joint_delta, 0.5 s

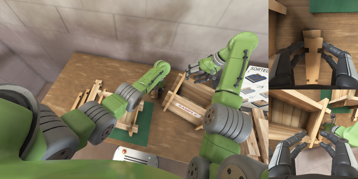R joints 11 3 87 18 78 -144 -38, 552 -208 275, 0 34 -94, 0 94 34, 38, tips 18 -27 147, 18 27 146, -18 27 147, -18 -27 146. L joints -26 35 17 27 28 -95 -38, 576 -39 28, 0 0 -100, 4 100 0, 45, tips 18 31 146, 18 -30 146, -18 -31 147, -18 30 147. Torso joints 801. Base. Head 13 60. Camera 99 13 827, 48 11 -87, 22 -97 0

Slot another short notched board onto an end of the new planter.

R494494500501512515500499t500500500i500500500m500500500r500500500 L503464555520526448519484t500483495i500523493m500523493r500476492 B500500500
